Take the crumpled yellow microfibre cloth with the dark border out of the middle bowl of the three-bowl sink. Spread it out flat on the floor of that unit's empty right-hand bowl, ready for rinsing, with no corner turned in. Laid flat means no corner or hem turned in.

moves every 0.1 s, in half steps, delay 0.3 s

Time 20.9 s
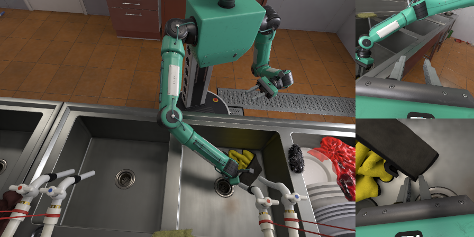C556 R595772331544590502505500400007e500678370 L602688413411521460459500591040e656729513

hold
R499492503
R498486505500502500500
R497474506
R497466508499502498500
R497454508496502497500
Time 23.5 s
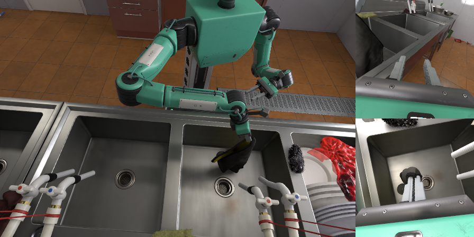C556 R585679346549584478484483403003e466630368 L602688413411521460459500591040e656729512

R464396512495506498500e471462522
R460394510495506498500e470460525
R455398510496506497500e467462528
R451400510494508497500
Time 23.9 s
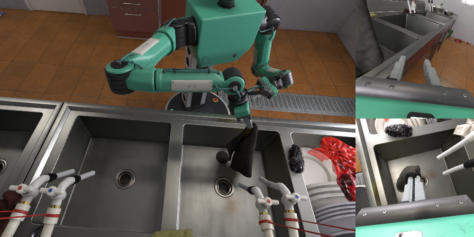C556 R577653348550582471479479405003e458618374 L602688413411521460459500591040e656729513

R447404510494508497500
R442410510495508498500
R435416509494508501500 L497496499
R428422509494508501500 L484488490499502498500
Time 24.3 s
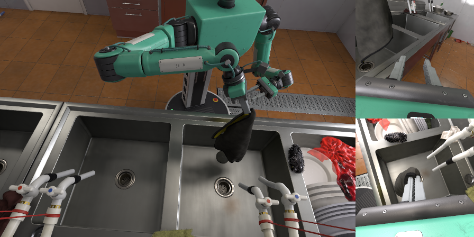C556 R568635350550580466474476406003e452612379 L602688413411521460459500591040e656729513

R423432509494510501500e454490542 L465478480498502496500
R414440509492510502500e452496546 L441464465499504494500
R410448509493510504500e452502546 L425452456498506492500
R405456509493510504500 L419446450495506491500
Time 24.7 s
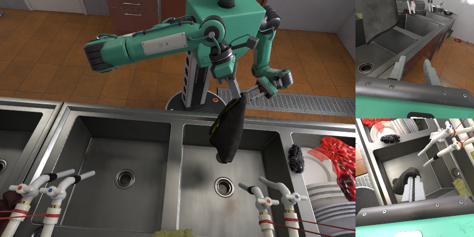C556 R554617351548578460469473409003e443609386 L599687412411521460460500591040e656729510

R398462508493512504500 L417446449495506491500
R396470509494512505500 L418446451497506490500e459484366
R395476510492512506500 L418444451498506492500e451476368
R399484510492512506500 L419446450498506492500
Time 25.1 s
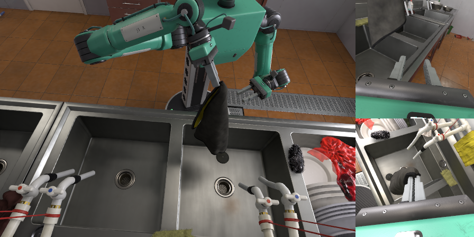C556 R534607352543577453463467413003e432609396 L584677402410526464463505593040e653730487

R404486510494510505500 L420448451495506491500
R414490509497508506500 L422446450495506491500
R425492508497508506500 L422446450496506493500
R436494507496508505500 L420446451496506493500
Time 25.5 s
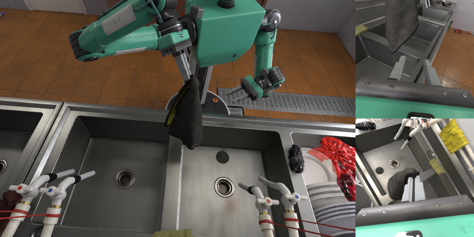C556 R511603354536576445457462418003e422615407 L566666391411531468469508595040e644725459

R442494506496508505500 L419446450496506493500
R454494506495506503500 L420446451498506492500
R464496505496504502500 L423448452496506493500
R473496505 L437456461496504493500
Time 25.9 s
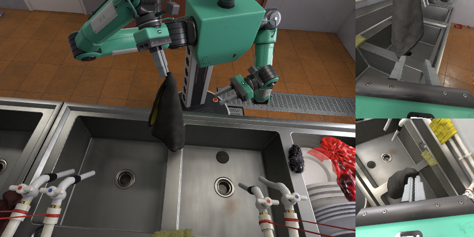C556 R495602355531575442454458422003e416621415 L548655380411536471474512596040e633714437

R484496504499502503500 L456468471497502495500
R493496504 L479482486
hold
hold
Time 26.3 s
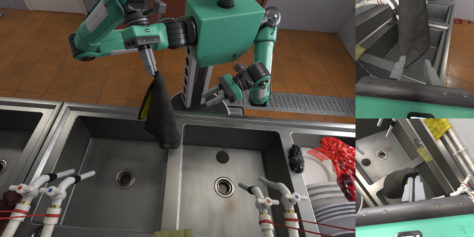C556 R488602355528575440453456423003e414624420 L533645370412541474479515596040e622700422

hold
R502498504
hold
R505498504
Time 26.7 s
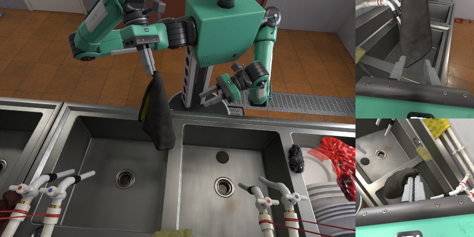C556 R487601355527575440453456424003e414625420 L531644369413541474479516596040e620697420

L505496504
R503498505
hold
hold
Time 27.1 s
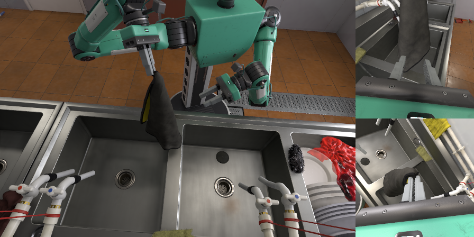C556 R487602355527575440453456424003e414625420 L532644369413541474479516596040e620697420

hold
hold
hold
hold
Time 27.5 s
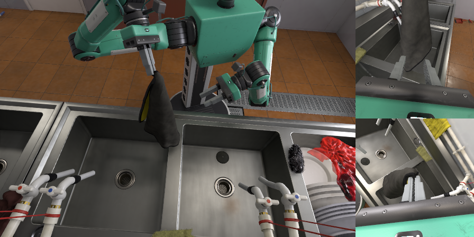C556 R487602355527575440453456424003e414625420 L532644369413541474479516596040e620697420

hold
hold
hold
hold
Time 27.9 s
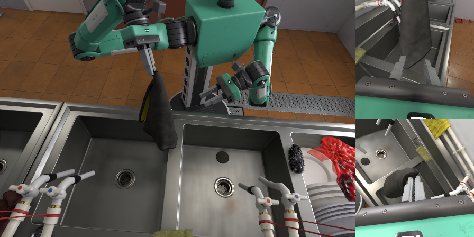C556 R487602355527575440453456424003e414625420 L532644369413541474479516596040e620697420

hold
hold
hold
hold
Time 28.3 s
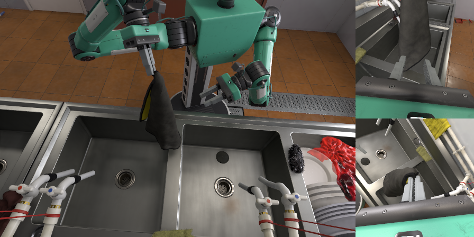C556 R487602355527575440453456424003e414625420 L532644369413541474479516596040e620697420

hold
hold
hold
hold
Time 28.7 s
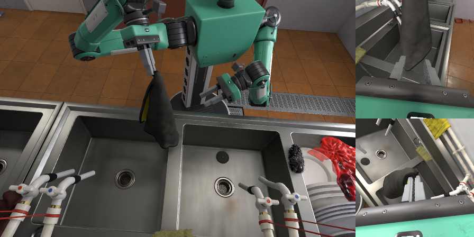C556 R487602355527575440453456424003e414625420 L532644369413541474479516596040e620697420

hold
hold
hold
hold
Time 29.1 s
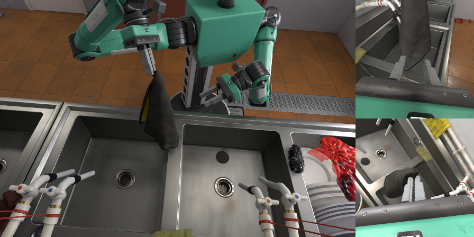C556 R487602355527575440453456424003e414625420 L532644369413541474479516596040e620697420

hold
hold
hold
hold
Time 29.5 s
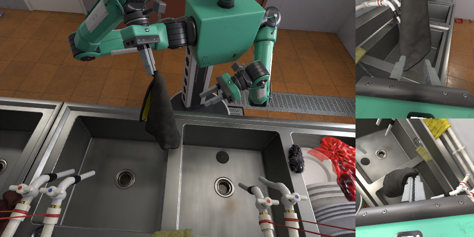C556 R487602355527575440453456424003e414625420 L532644369413541474479516596040e620697420

hold
hold
hold
hold
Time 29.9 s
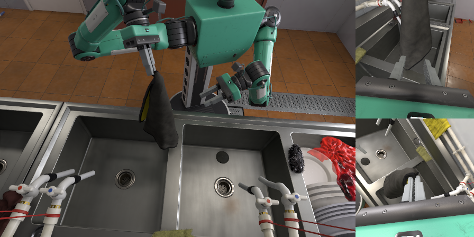C556 R487602355527575440453456424003e414625420 L532644369413541474479516596040e620697420

hold
hold
hold
hold
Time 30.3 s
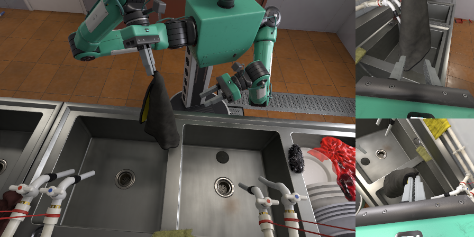C556 R487602355527575440453456424003e414625420 L532644369413541474479516596040e620697420

hold
hold
hold
hold
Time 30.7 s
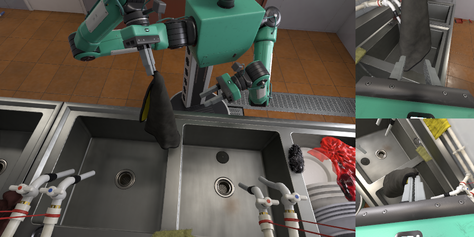C556 R487602355527575440453456424003e414625420 L532644369413541474479516596040e620697420

hold
R502496504499502498500
R502496504502508495500
R502498504503514489500
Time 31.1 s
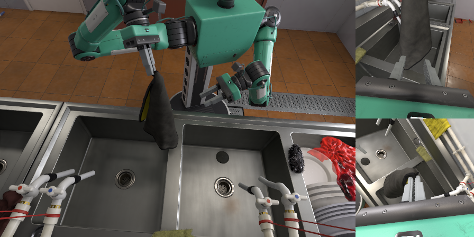C556 R487602355527575440453456424003e414625420 L532644369413541474479516596040e620697420

R504498503507522483500
R502498504509528475500
R502496504513538468500
R501496502515544463500
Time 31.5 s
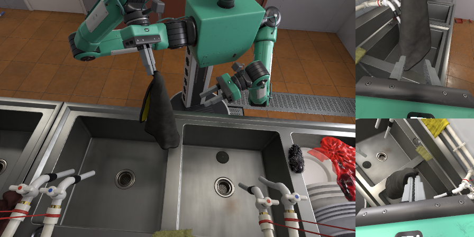C556 R488602355527575439445460427003e414625420 L532644369413541474479516596040e620697420

R502498504518546461500
R502498504518546461500
R502498504517548459500
R501498502517548459500e497498508
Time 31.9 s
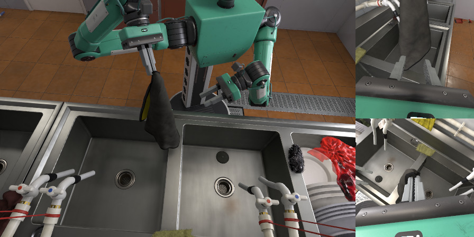C556 R488602355527575439416487447002e414625420 L532644369413541474479516596040e620697420

R501498502517548459500
R502496504515548460500
R502498504516546462500
R502496504518546461500
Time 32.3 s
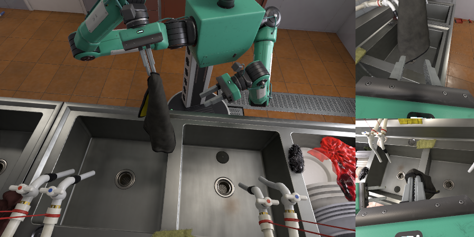C556 R487602355528575439404515475002e414625420 L532644369413541474479516596040e620697420

R502496504518548461500
R502498504515548460500
R502498504515548460500
R502496504517548459500
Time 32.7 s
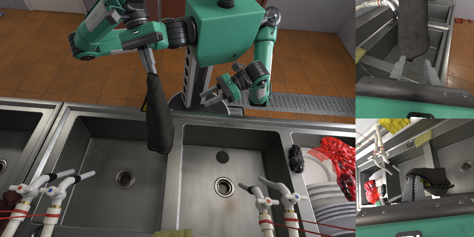C556 R487602355527575440412545516002e414624420 L532644369413541474479516596040e620697420

R502496504517548459500
R502498504516546462500
R502498504515542465500
R502498504512534471500
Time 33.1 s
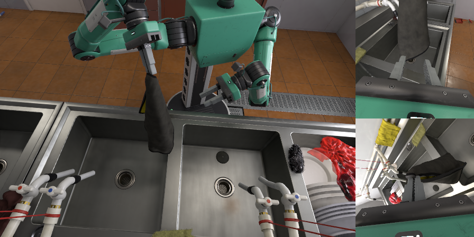C556 R487601355528574439436561546002e414625420 L532644369413541474479516596040e620697420

R502498504509526479500
R502496504506518486500
R502496504503510492500
hold
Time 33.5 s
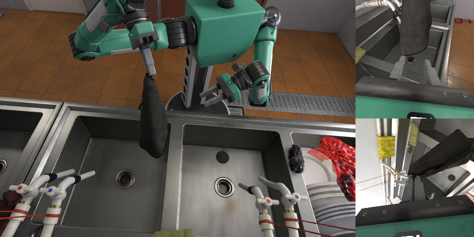C556 R487602355528574439467567567002e413625420 L532644369413541474479516596040e620697420

hold
hold
hold
hold
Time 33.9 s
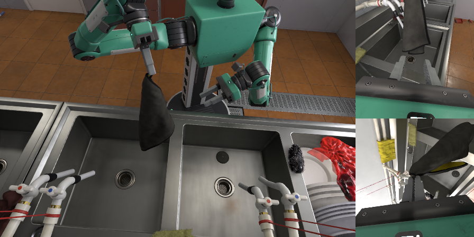C556 R487602355527574439475567570002e414625420 L532644369413541474479516596040e620697420

hold
hold
hold
hold
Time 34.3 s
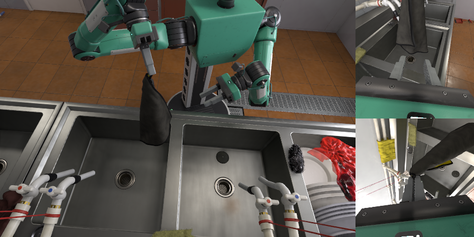C556 R487602355527574439474567570002e414625420 L532644369413541474479516596040e620697420

hold
hold
hold
hold
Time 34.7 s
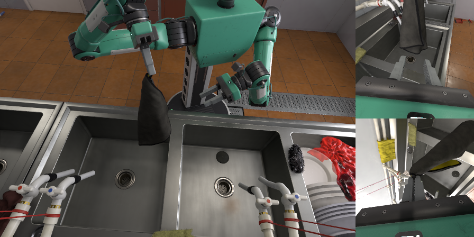C556 R487602355527574439474567570002e414625420 L532644369413541474479516596040e620697420

hold
hold
hold
hold
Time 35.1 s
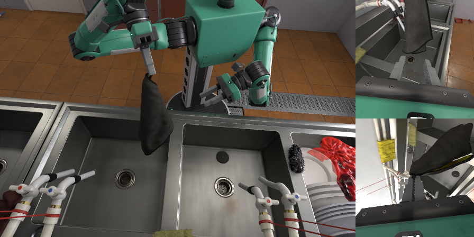C556 R487602355527574439474567570002e414625420 L532644369413541474479516596040e620697420

hold
hold
hold
hold
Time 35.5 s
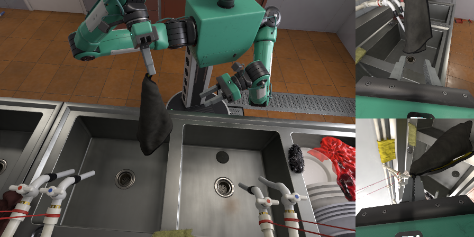C556 R487602355527574439474567570002e414625420 L532644369413541474479516596040e620697420

hold
hold
hold
hold
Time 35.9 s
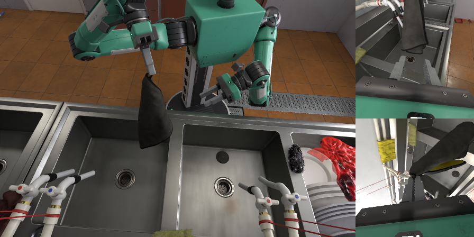C556 R487602355527574439474567570002e414625420 L532644369413541474479516596040e620697420

hold
hold
hold
hold
